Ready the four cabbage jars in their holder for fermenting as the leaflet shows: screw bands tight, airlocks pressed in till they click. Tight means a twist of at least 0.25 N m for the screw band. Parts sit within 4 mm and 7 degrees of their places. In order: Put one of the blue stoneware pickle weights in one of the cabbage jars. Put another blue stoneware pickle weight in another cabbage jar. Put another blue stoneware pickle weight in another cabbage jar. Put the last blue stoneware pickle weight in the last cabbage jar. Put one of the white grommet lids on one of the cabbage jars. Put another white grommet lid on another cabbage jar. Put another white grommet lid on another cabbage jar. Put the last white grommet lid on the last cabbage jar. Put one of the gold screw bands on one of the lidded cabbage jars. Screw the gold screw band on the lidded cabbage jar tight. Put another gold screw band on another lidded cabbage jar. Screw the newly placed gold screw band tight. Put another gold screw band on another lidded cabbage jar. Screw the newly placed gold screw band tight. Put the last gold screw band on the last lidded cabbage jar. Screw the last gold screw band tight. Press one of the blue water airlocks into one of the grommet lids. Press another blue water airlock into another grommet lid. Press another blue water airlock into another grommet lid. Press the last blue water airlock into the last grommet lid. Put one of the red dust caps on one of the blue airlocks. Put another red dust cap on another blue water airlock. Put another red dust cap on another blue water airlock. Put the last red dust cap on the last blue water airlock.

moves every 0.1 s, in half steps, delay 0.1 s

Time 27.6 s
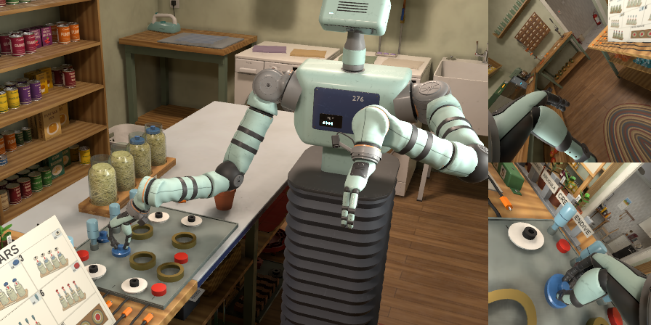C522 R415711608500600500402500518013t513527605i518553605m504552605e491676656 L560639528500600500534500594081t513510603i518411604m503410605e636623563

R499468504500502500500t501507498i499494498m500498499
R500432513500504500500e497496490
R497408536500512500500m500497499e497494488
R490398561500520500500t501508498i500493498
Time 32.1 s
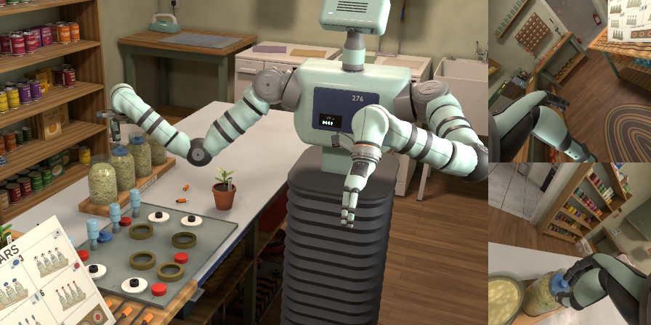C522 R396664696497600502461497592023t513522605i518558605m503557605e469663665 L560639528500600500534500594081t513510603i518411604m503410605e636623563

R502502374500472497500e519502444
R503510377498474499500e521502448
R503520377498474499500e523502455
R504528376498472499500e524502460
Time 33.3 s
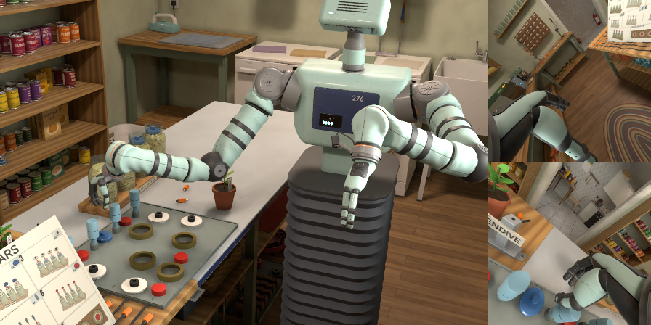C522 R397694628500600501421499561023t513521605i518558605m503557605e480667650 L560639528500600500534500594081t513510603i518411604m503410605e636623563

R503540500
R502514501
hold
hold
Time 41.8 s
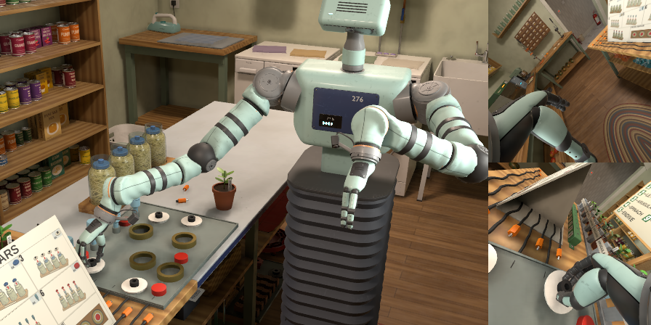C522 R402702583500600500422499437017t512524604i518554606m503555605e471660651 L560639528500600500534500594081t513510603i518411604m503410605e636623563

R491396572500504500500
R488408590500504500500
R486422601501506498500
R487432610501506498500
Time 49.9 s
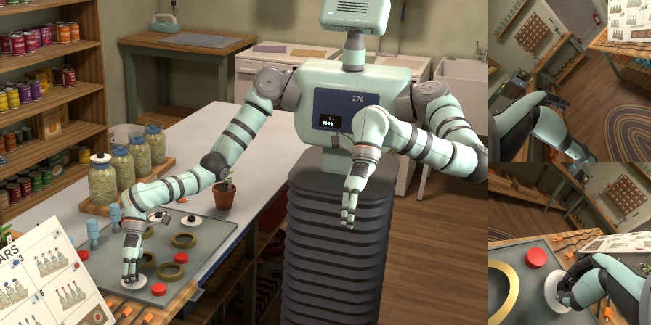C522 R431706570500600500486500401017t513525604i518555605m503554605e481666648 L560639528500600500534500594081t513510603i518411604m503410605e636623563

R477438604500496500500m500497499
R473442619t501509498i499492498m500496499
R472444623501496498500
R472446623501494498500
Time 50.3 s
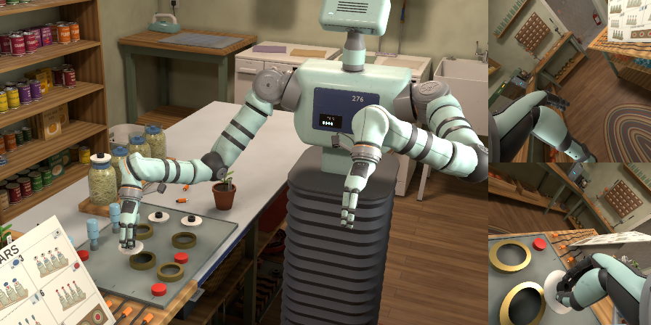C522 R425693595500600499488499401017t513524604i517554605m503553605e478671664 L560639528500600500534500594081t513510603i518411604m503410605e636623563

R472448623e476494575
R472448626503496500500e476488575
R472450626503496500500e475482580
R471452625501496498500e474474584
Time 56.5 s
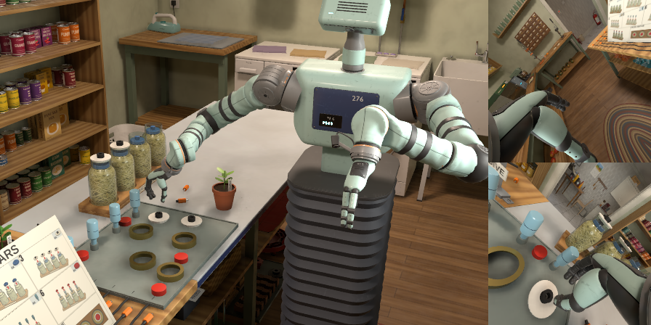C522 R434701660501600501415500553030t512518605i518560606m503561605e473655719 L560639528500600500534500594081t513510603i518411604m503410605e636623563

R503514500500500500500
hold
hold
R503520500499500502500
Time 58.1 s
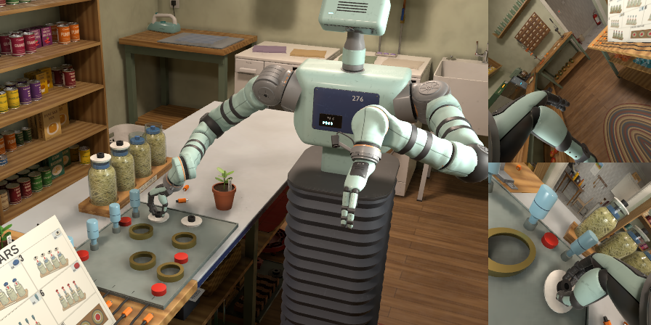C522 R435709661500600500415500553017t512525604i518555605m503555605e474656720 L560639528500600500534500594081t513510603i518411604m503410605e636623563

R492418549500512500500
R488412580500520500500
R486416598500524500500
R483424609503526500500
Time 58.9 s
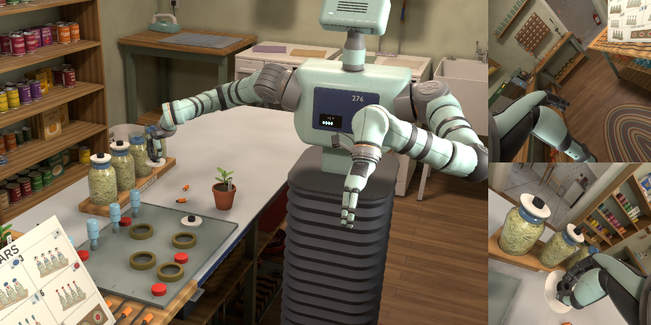C522 R427674705500600499441501581017t512525604i519555605m503555605e485637744 L560639528500600500534500594081t513510603i518411604m503410605e636623563

R482448623503530500500e540474534
R480450622503530500500e531480525
R481454625504532501500e528486519
R481460628504532501500
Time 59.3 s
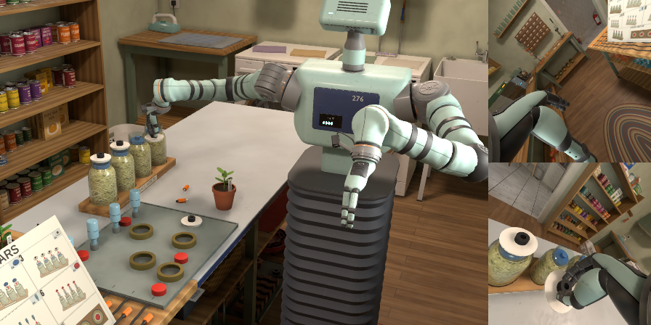C522 R422664729500600499458501591017t512525604i518555605m503555605e493633750 L560639528500600500534500594081t513510603i518411604m503410605e636623563

R480468629502532501500
R480476629502532501500t503510497i499491497
R481494628502532501500e492508494
R481514618503528502500e485510490
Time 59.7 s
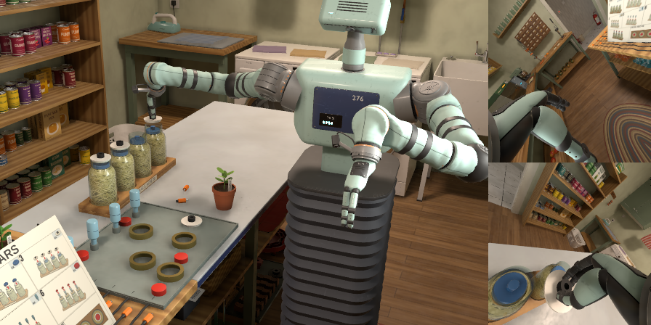C522 R417659757500600498481502598017t513525604i518555605m503554605e493631751 L560639528500600500534500594081t513510603i518411604m503410605e636623563

R487538581504520501500e490514490
R495552542504510501500
R500538516503504502500
hold
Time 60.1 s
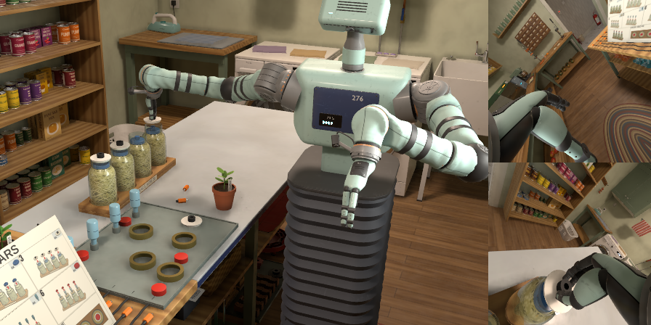C522 R415667769500600499491501600017t513525604i518555605m503554605e492634749 L560639528500600500534500594081t513510603i518411604m503410605e636623563

hold
hold
hold
R502502497
R504506495
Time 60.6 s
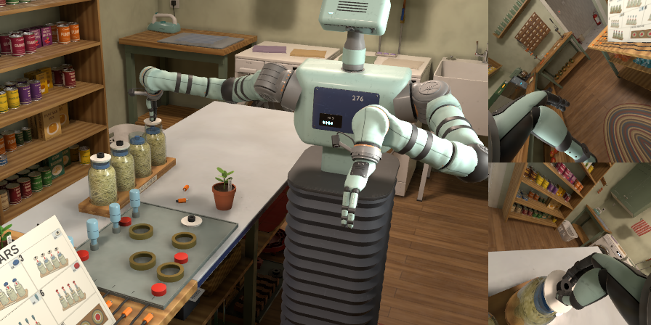C522 R415668769500600500491500600017t513525604i518555605m503554605e492634749 L560639528500600500534500594081t513510603i518411604m503410605e636623563

R504508495
R502510497
R500512497t500510497i499492498
R500512497
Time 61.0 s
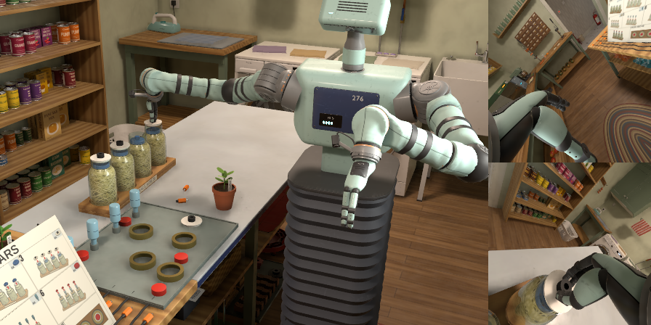C522 R415669769499600500491500600017t513525604i518555605m503554605e492636749 L560639528500600500534500594081t513510603i518411604m503410605e636623563

R501510498t500506499i499495499
Rt501501500i500499500m500499500
Rt501499500i501501500m500501500
R502502497t501499500i501502500m500502500
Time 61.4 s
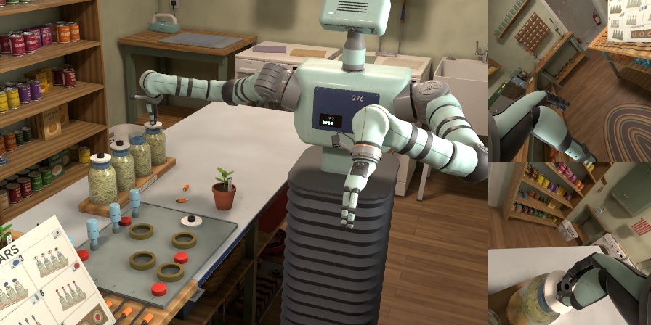C522 R415671769500600500491500600018t512524605i518555606m503554605e492636748 L560639528500600500534500594081t513510603i518411604m503410605e636623563

Rt501498500i500502500m500503500
Rt501497500i500503500m500503500
Rt500496500i500504500
Rt500496500
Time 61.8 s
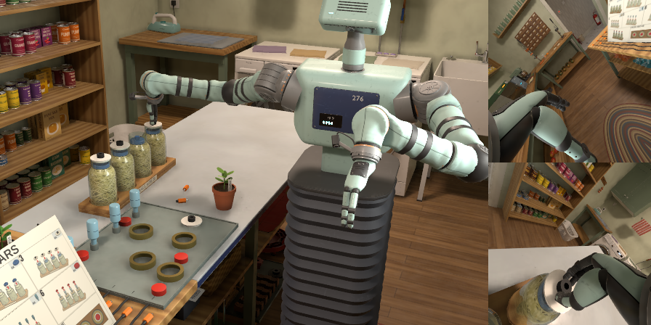C522 R415671769500600500491500600023t513522604i518558605m503558605e493636748 L560639528500600500534500594081t513510603i518411604m503410605e636623563

Rt500496500
R503490492500494500500i500502500
R507464478500484500500e510506503
R517454460500468500500m500502500e520516503
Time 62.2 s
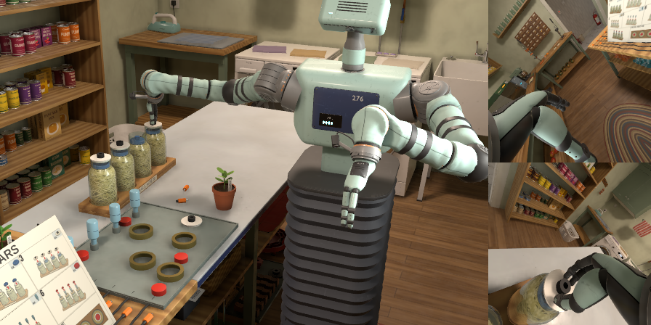C522 R416667767499600500485500599028t513518604i518561605m503558605e494636749 L560639528500600500534500594081t513510603i518411604m503410605e636624563

R526468441501450498500i499500500e542522508
R530488427501440498500e548540500
R531500425500436500500t499500500e548544494
R529508424498434499500m500501500e552532498
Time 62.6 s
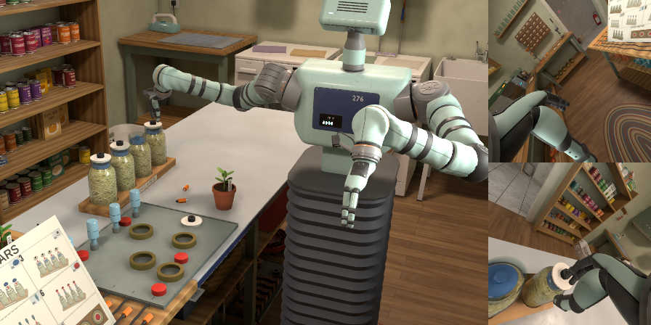C522 R422663753499600501446499584030t513518604i518561605m503560605e504644749 L560639528500600500534500594081t513510603i518411604m503410605e636624563

R531512422498434499500e551522500
R532516424498436499500
R532518424498436499500
R531518422498434499500
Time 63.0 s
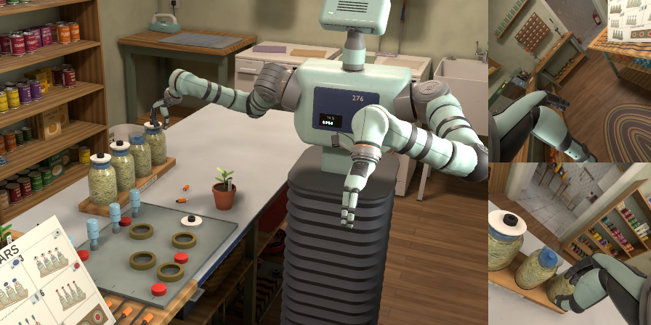C522 R429666737500600501413499549030t512518604i517561605m503561605e515649749 L560639528500600500534500594081t513510603i518411604m503410605e636623563

R531520422498434499500
R531524422498434499500e533524488
R531524422498434499500e527524485
R531524422497434500500
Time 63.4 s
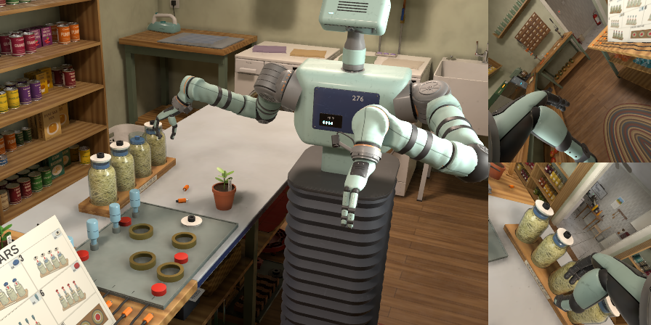C522 R435671720500600501400500501030t512518604i517561605m503561605e522653747 L560639528500600500534500594081t513510603i518411604m503410605e636623563

R531526422497434500500
R531528422498434499500
R531528422498434499500e500514490
R531528422498434499500e494516488
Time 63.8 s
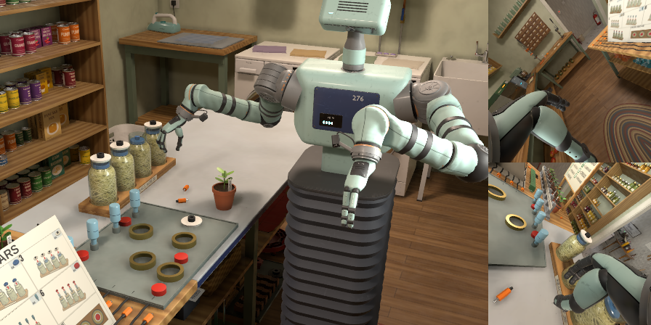C522 R442676704500600500412500453030t512518604i517561605m503561605e524656745 L560639528500600500534500594081t513510603i518411604m503410605e636623563

R531530422500434500500e486514489
R531530422500434500500e479512491
R531532422498436499500e470512489
R531532422498436499500e464512487
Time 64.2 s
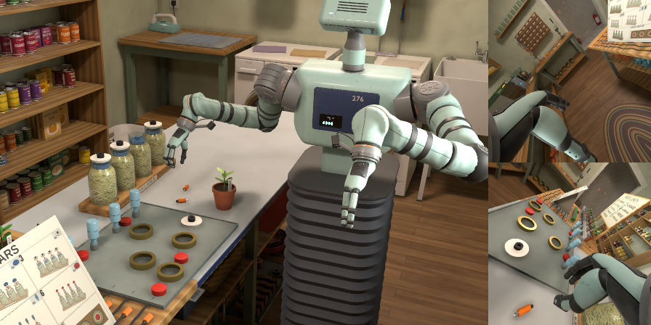C522 R449682688499600501444500417030t512518604i517561605m503561605e520659742 L560639528500600500534500594081t513510603i518411604m503410605e636624563

R531534422498434499500e457510487
R531536422498434499500e447502489
R531536422500434500500e444504484
R531538425501434498500e441514471
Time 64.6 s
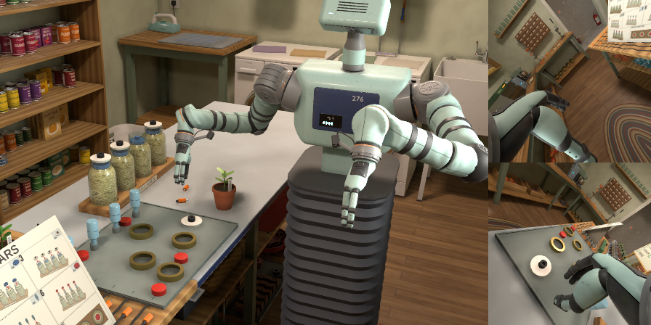C522 R455690671499600500490500400030t512518604i517561605m503561605e510661739 L560639528500600500534500594081t513510603i518411604m503410605e636623563

R532542424500434497500
R527546430498442499500
R521550445500454500500
R516542464500470500500
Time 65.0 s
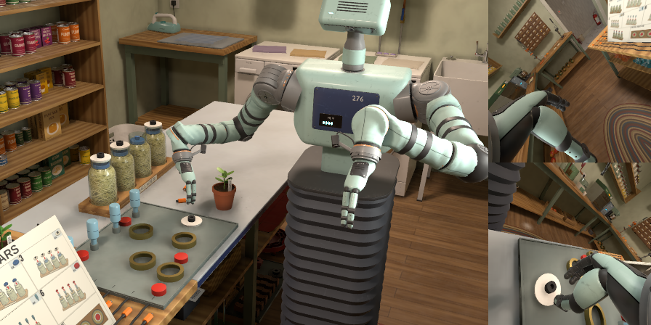C522 R461700657500600500533500406030t512518604i517561605m503561605e499665731 L560639528500600500534500594081t513510603i518411604m503410605e636623563

R508522483
R504506495500498500500
hold
hold
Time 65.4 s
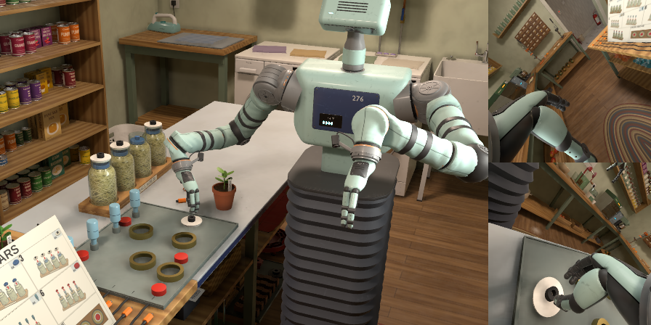C522 R462702655500600500539500408030t512518604i517561605m503561605e498666729 L560639528500600500534500594081t513510603i518411604m503410605e636623563

R500522500
R502542501e522522485
R503542500
R501534498t500503500i500497500m500498500
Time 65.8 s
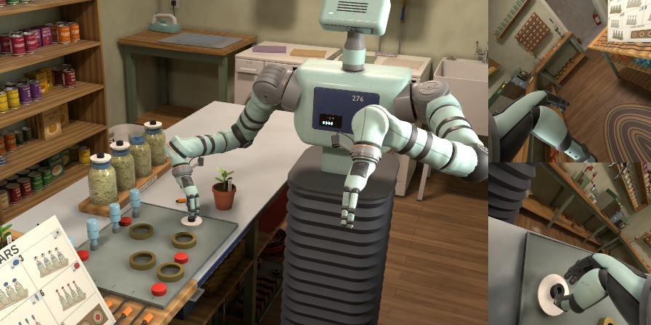C522 R462709655500600500539500408030t512518604i517561605m503561605e501669726 L560639528500600500534500594081t513510603i518411604m503410605e636623563

R501524498t500505500i500495500m500496500
R501512498i500495500
Rt500504500i500495500m500496500
Rt500504500i500495500m500496500
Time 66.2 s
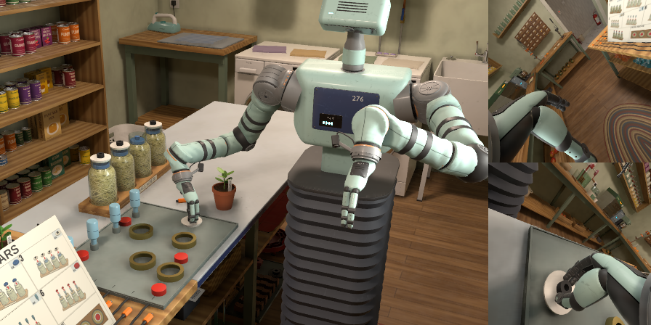C522 R462712655500600500538500408020t512523605i517555606m503556605e502671725 L560639528500600500534500594081t513510603i518411604m503410605e636623563

Rt500499500m500496501
Rt500501500i500498500m500500501
Rt501505499i500497499m500501500
Rt501511497i500495498m500500498
R500504500t501512497i500493498m500498499
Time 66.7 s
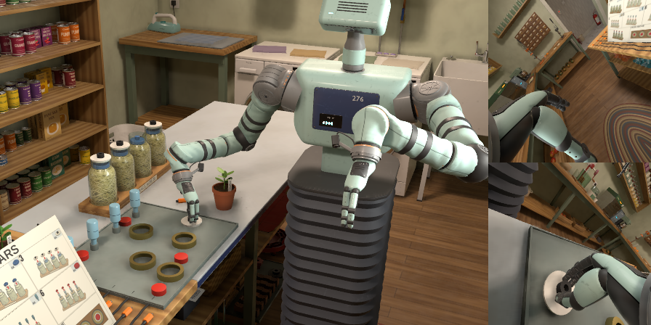C522 R462712655500600500538500408018t513523604i518554606m503555605e502671725 L560639528500600500534500594081t513510603i518411604m503410605e636623563

hold
R503504500i499491498m500497500
hold
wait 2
R493470509500502500500
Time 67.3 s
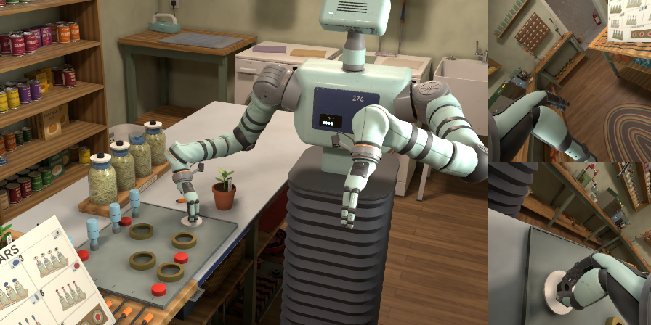C522 R462712655500600500538500408017t512524604i517554606m503554605e502670725 L560639528500600500534500594081t513510603i518411604m503410605e636623563

R483436525500508500500
R468422551499520502500e491456547
R453418575500530500500e501450554
R444422591500534500500e502444555
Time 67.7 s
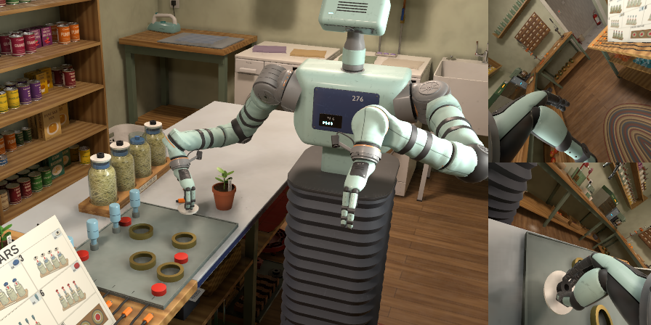C522 R456698664500600500528500404017t512524604i517554606m503554605e500661735 L560639528500600500534500594081t513510603i518411604m503410605e636623563

R439428597500536500500e506444551
R436432600502538501500e507448543
R435436602502540501500
R435440602500540500500
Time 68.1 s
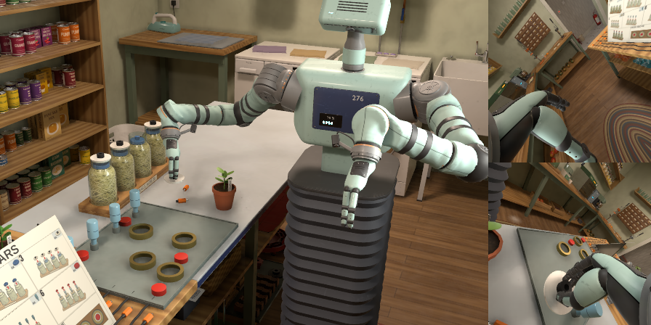C522 R442682685500600500501500400017t512524604i517554606m503554605e501649745 L560639528500600500534500594081t513510603i518411604m503410605e636624563

R434444603500540500500
R431446606502542501500
R433450608502542501500e489462514
R432454609502542501500e481466508
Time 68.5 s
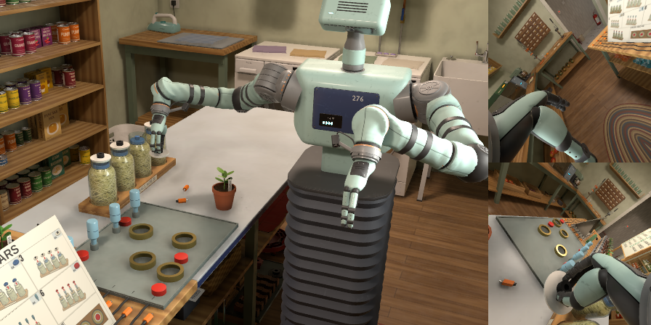C522 R427670708500600499470499404017t512524604i517554606m503554605e499639750 L560639528500600500534500594081t513510603i518411604m503410605e636623563

R429462609502542501500
R429474609502544501500
R434490606503542502500
R452518577504530501500
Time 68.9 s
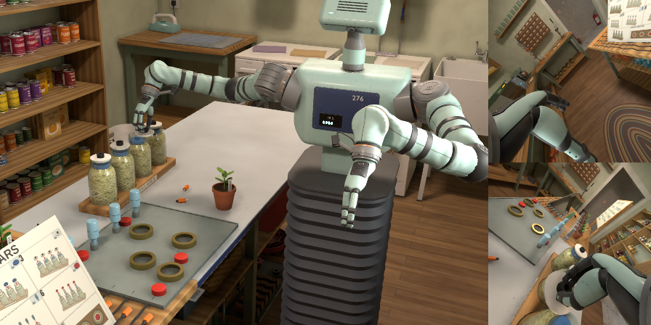C522 R411663732501600499442499418017t512524604i517554606m503554605e492632750 L560639528500600500534500594081t513510603i518411604m503410605e636623563

R472538545503518502500
R488530519503510502500
hold
R501502498
